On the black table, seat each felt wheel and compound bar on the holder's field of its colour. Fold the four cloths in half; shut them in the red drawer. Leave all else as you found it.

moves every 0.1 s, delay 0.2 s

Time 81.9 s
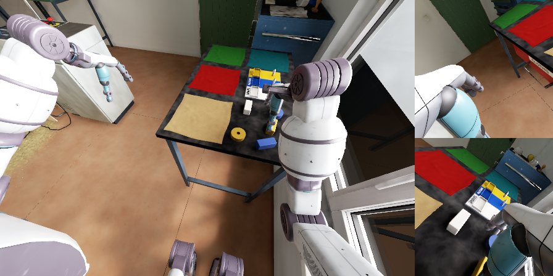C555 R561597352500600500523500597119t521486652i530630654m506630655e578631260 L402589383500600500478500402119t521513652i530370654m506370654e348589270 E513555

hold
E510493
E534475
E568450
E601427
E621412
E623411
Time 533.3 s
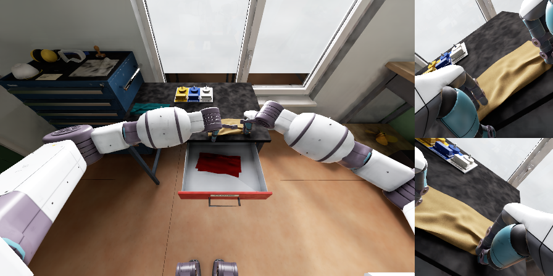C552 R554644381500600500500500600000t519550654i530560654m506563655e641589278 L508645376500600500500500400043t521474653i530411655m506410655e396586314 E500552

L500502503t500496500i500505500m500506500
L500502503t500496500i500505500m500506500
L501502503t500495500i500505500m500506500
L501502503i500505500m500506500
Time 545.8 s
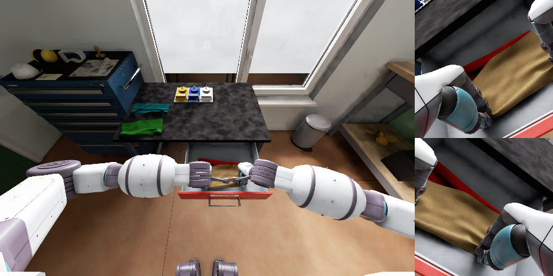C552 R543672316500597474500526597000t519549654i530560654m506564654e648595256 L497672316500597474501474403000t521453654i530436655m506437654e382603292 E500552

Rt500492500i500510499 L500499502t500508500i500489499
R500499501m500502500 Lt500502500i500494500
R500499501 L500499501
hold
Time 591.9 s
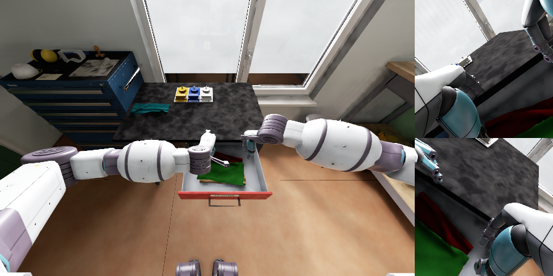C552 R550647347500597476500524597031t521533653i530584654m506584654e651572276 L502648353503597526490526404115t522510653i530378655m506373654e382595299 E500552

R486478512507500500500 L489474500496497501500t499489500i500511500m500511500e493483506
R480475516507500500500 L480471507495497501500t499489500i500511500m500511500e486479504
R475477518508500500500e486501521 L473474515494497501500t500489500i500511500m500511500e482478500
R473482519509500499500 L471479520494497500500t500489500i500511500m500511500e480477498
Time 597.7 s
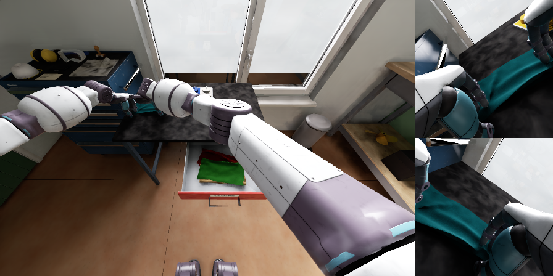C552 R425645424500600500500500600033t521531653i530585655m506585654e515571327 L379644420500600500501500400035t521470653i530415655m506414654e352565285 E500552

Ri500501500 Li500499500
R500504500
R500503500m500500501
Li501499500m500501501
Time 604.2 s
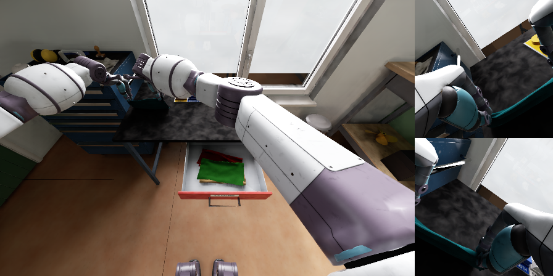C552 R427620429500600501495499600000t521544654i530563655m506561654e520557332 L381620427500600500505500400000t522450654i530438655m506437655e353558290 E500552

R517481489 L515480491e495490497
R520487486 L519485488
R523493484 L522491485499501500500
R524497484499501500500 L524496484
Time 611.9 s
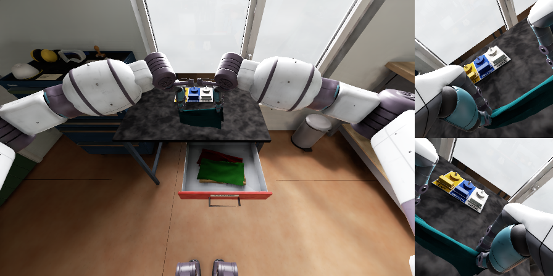C552 R513609391500600494502506600000t521544654i530563655m506561654e617558317 L466608393500600494498494400000t522450654i530438655m506437655e368559306 E500552

R506500534 L505501534501499500500e519500515
R506502534 L506502533e520501514
R506502535 L506502533e520500514
R506503535 L506502533e521500514
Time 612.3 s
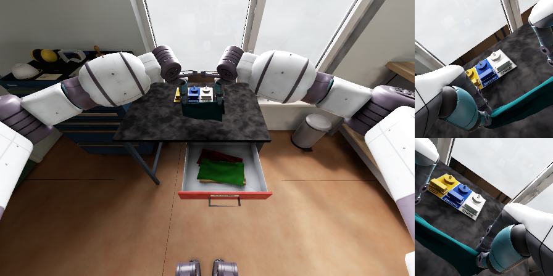C552 R515609406501600494500506600000t521544654i530563655m506561654e613557320 L469608406500600494500494400000t522450654i530438655m506437655e376559312 E500552

R506504533 L506503532e521500513
R505502529 L505501529e518499511
R504502523 L504502522
R503502515 L502503514
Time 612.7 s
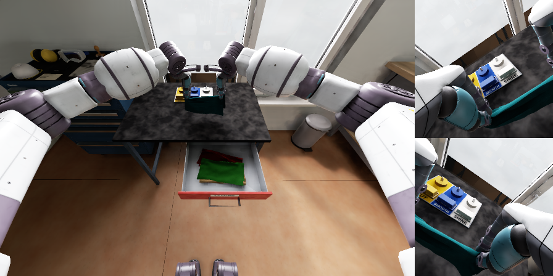C552 R517610420501600494500506600000t521544654i530563655m506561654e607556323 L471609420500600494500494400000t522450654i530438655m506437655e385559318 E500552

R501499509501499500500 L501499509
R501500504 L501499504
hold
R500501499 L500502499501500500500
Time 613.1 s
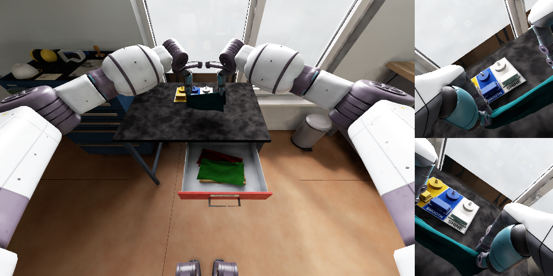C552 R518611427500600494500506600000t521544654i530563655m506561654e604556325 L472610427500600494500494400000t522450654i530438655m506437655e390559321 E500552

R500503498 L499504498
R500506496501500500500 L499507496
R500509494 L500509495501500500500
R500513492501500500500e506504496 L501512492
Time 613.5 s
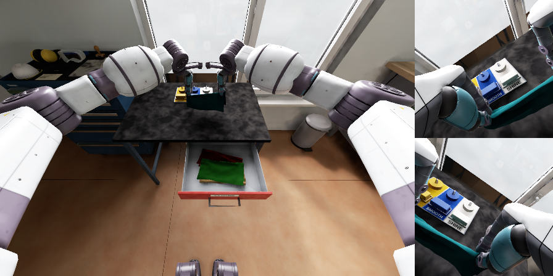C552 R518611427501600495499505600000t521544654i530563655m506561654e604557325 L472610427500600495500495400000t522450654i530438655m506437655e390559321 E500552

R500515491501500500500e507505495 L501514490502500500500
R500514489502500500500e508506494 L500514488502500500500
R500513486502500500500 L499514486502500500500
R500509484503500500500 L499510485502500500500
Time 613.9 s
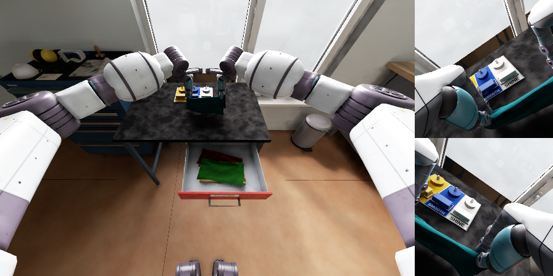C552 R518616424501600496499504600000t521544654i530563655m506561654e606559323 L472615424500600497500497400000t522450654i530438655m506437655e388562319 E500552

R500508482503500500500 L500508482503500500500
R500506482503500500500 L501506481503500500500
R501506482502500500500 L500506481503500500500e488503491
R500506482502500500500 L500506482503500500500e489502492
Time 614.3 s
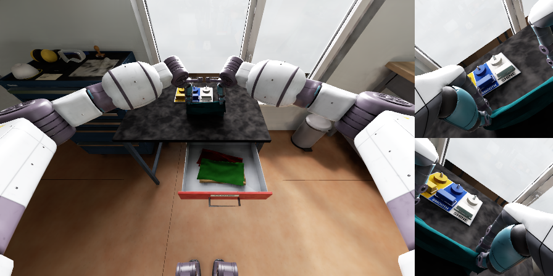C552 R518620418501600500499500600000t521544654i530563655m506561654e610562320 L472619418500600500500500400000t522450654i530438655m506437655e384565315 E500552

R500507482503500500500 L500507482503500500500
R500508482503500500500 L500508482502500500500
R500508482502500500500e509504493 L500508483502500500500
R500509483502500500500e509503493 L499508483502500500500
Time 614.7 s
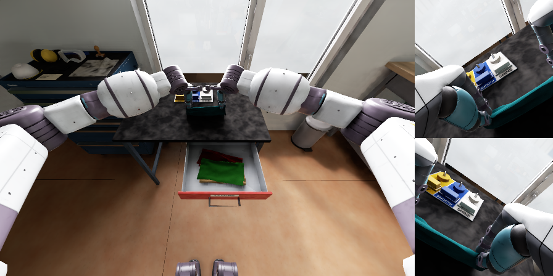C552 R519623411501600505500495600000t521544654i530563655m506561654e615564317 L472622411500600505500505400000t522450654i530438655m506437655e379567312 E500552

R500509483503500500500e508505492 L500509483503500500500
R499510483503500500500e508507492 L500510483503500500500
R499510483502500500500 L500511484502500500500
R500512484502500500500 L500512484502500500500
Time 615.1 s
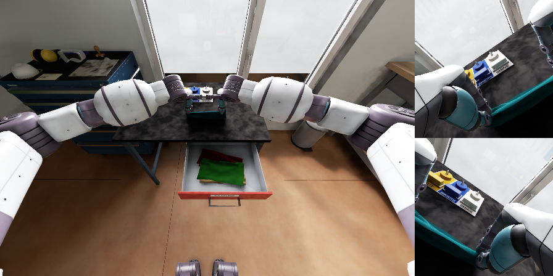C552 R519626404500600509500491600000t521544654i530563655m506561654e619567313 L472625404500600509500509400000t522450654i530438655m506437655e375570308 E500552

R501511486502500500500 L500511485502500500500
R500513486502500500500 L500513485502500500500
R500512486502500500500 L500513485502500500500e495505492
R500513485502500500500 L500514486502500500500
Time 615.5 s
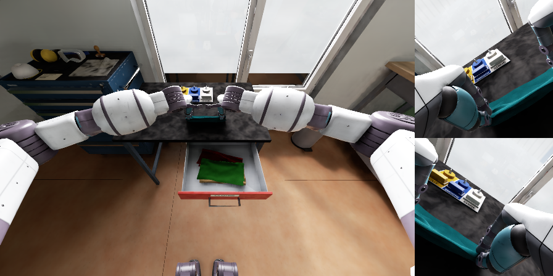C552 R519630397500599512500488599000t521544654i530563655m506561654e622570310 L472629397500599513500513401000t522450654i530438655m506437655e372573304 E500552

R501513486502500500500 L500512487503500500500
R500516486502500500500 L500515486502500500500
R500514487502500500500 L500514486502500500500
R500513487503500500500e504506494 L500513487502500500500
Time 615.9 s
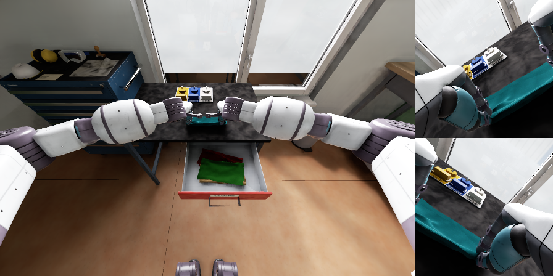C552 R519636392500599515500485599000t521544654i530563655m506561654e623574307 L472635392500599516500516401000t522450654i530438655m506437655e370576301 E500552

R500514486 L500514486502500500500
R500511488502500500500 L500512488502500500500
R500509491 L500509490
R500506494501500500500 L500506494501500500500
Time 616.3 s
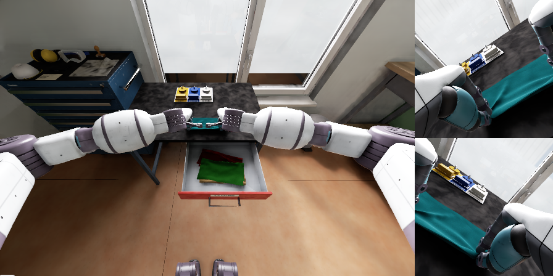C552 R519642386500598519500481598000t521544654i530563655m506561654e625577304 L472641386500598519500519402000t522450654i530438655m506437655e369580297 E500552

R500504496 L500503497
R500502498 L500502499
hold
hold
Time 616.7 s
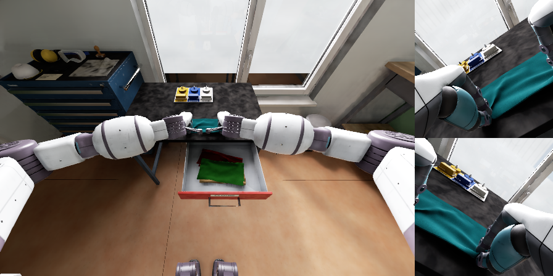C552 R519644384500598520500480598000t521544654i530563655m506561654e626579302 L472643384500598521500521402000t522450654i530438655m506437655e368582295 E500552

hold
R500499499t501513496i499492497m500500499
R500498498t501504498i500503500m500509501
R500498498t501494499i500514501m500516501
R500498498t501490500i500516500m501514500
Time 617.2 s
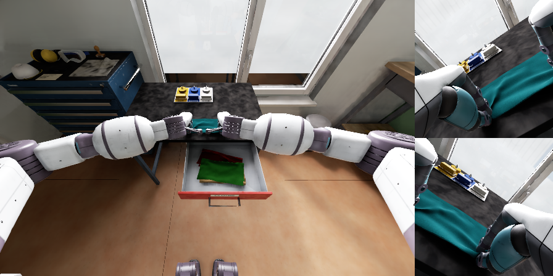C552 R519644383500598520500480598000t521544654i530563655m506561653e626579302 L472644383500598521500521402000t522450654i530438655m506437655e368582295 E500552

R500498498t500488500i500517499m500513500
R500498498t500493500i500509499
R500498497t500498500m500505501
hold
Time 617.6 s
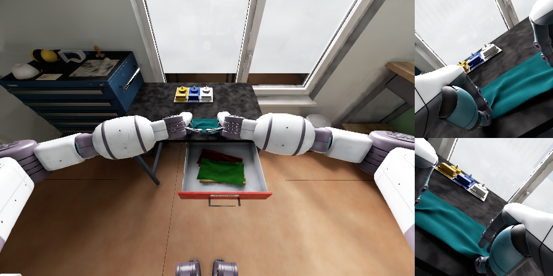C552 R519643382500598520500480598023t521536653i530580655m506578654e626579302 L472644383500598521500521402000t522450654i530438655m506437655e368582295 E500552

R500499498i500499500
Rt500499500i500501500m500502500
R500499500t500496500i500503500m500504500
R500497501499500500500i500504500
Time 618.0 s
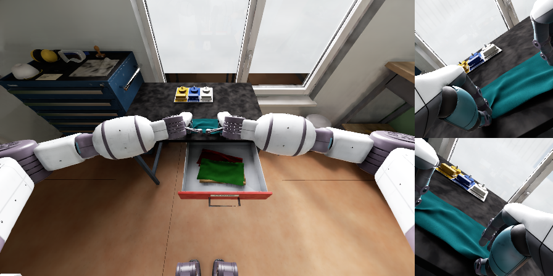C552 R519643381500598520500480598027t522535653i530581654m506581655e626579302 L472644383500598521500521402000t522450654i530438655m506437655e368582295 E500552

R501494501497500500500
R501491500495500500500
R503489499494500500500
R506487499493500500500e504485504
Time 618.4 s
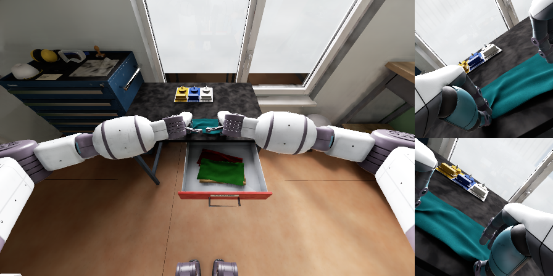C552 R519641381500598518500482598034t521531653i530585654m506585655e626578302 L472644383500598521500521402000t522450654i530438655m506437655e368582295 E500552

R510488499493500500500 Le499497502
R513489498493500500500
R515491497494500500500
R515491498495500500500
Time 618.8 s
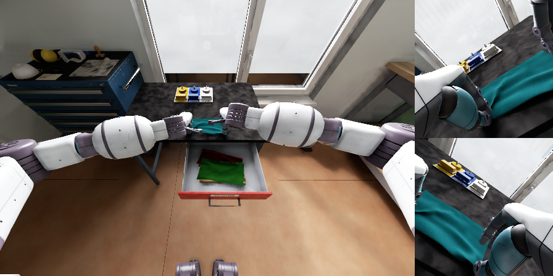C552 R522637380500600509500491600034t521531653i530585654m506585655e628573303 L472643383500598521500521402000t522450654i530438655m506437655e368582295 E500552

R513493497496500500500
R510495498496500500500
R507496499
R504498500
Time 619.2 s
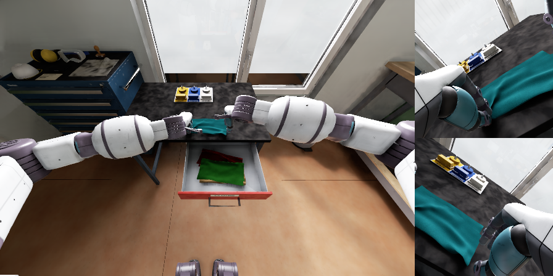C552 R528633379500600502500498600034t521531653i530585654m506585655e632569301 L472643383500598521500521402000t522450654i530438655m506437655e368581295 E500552

R502499500
hold
hold
R500500500
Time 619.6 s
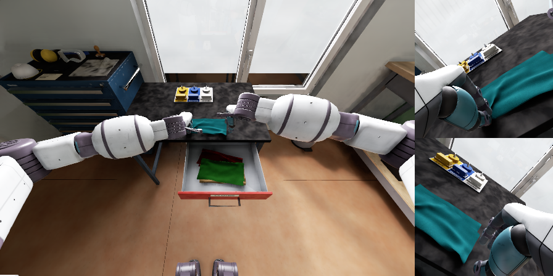C552 R529632379500600500500500600034t521531653i530585654m506585655e634568300 L472643383500598521500521402000t522450654i530438655m506437655e368581295 E500552

R500500500499500500500
R499501500
R497501501498500500500
R495503503496500500500
R492503505494500500500e489496511
R489505505491500500500
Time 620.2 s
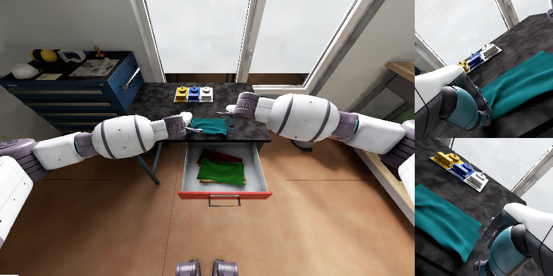C552 R529633379500600499500501600034t521531653i530585654m506585655e633568301 L472643383500598521500521402000t522450654i530438655m506437655e368581296 E500552

R487505506489500500500
R485507506488500500500
R486506508489500500500
R488509507490500500500
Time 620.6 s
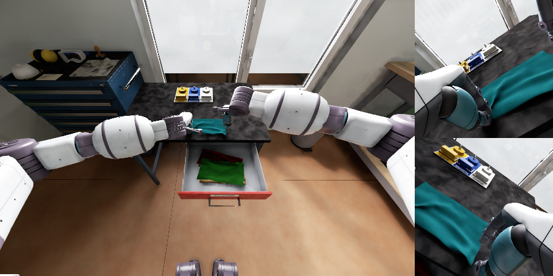C552 R525635380500599487500513599034t521531653i530585654m506585655e627568306 L472644384500598521500521402000t522450654i530438655m506437655e368581296 E500552

R491512506491500500500
R494513505494500500500
R498512504497500500500
R499509502499500500500
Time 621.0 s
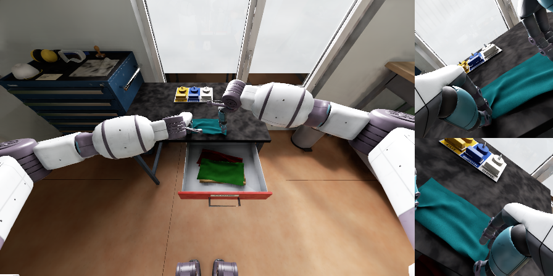C552 R520639382500596472500528596034t521531653i530585654m506585655e619569312 L472644384500598521500521402000t522450654i530438655m506437655e368581296 E500552

R500506501
R500503501500500500500
hold
hold
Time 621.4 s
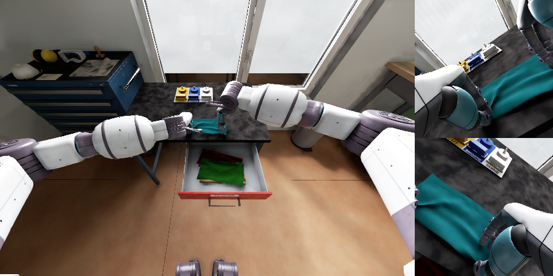C552 R519642383500595469500531595034t521531653i530585654m506585655e617571313 L472644384500598521500521402000t522450654i530438655m506437655e368581296 E500552

hold
R500501500
R500503499
R500504499
R500504499
